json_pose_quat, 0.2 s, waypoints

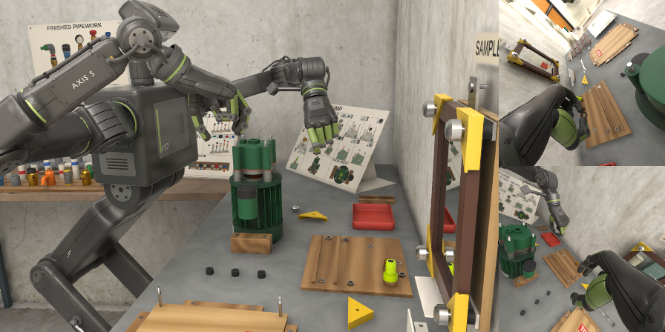R 374 -283 344, 1 25 -97, 81 56 15, 43, tips 15 18 124, 24 75 125, 6 76 126, -10 40 66, -21 39 60. L 494 6 234, 14 4 -99, -26 97 0, 3, tips 18 -33 107, 19 -58 108, 6 -45 64, -10 -42 57, -21 -41 52. Base. Camera 724 -1033 487, -36 90 -25, 93 36 -5
{"right": {"position": [0.374, -0.283, 0.344], "rotation": [0.054, -0.455, -0.881, -0.116], "gripper": 0.043, "thumb": [0.015, 0.018, 0.124], "index": [0.024, 0.075, 0.125], "middle": [0.006, 0.076, 0.126], "ring": [-0.010, 0.040, 0.066], "little": [-0.021, 0.039, 0.060]}, "left": {"position": [0.494, 0.006, 0.234], "rotation": [0.073, -0.130, 0.989, 0.009], "gripper": 0.003, "thumb": [0.018, -0.033, 0.107], "index": [0.019, -0.058, 0.108], "middle": [0.006, -0.045, 0.064], "ring": [-0.010, -0.042, 0.057], "little": [-0.021, -0.041, 0.052]}, "base": [0.000, 0.000, 0.000]}

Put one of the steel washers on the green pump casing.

{"right": {"position": [0.374, -0.283, 0.345], "rotation": [0.054, -0.455, -0.881, -0.115], "gripper": 0.042}, "left": {"position": [0.459, -0.004, 0.278], "rotation": [0.094, -0.126, 0.988, 0.013], "gripper": 0.001, "thumb": [0.018, -0.036, 0.105], "index": [0.019, -0.055, 0.106], "ring": [-0.010, -0.041, 0.058]}}
